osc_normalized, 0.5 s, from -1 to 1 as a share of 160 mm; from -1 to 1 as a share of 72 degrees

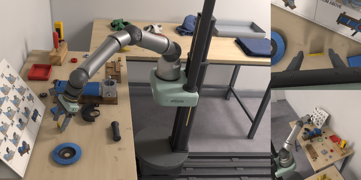R 614 528 39, 37 22 -90, 50 -86 0, 67. Camera 418 1464 847, -11 -83 -55, -99 7 8

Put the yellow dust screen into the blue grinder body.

[-0.001, 0.002, -0.004, 0.000, 0.000, 0.007, 0.23]
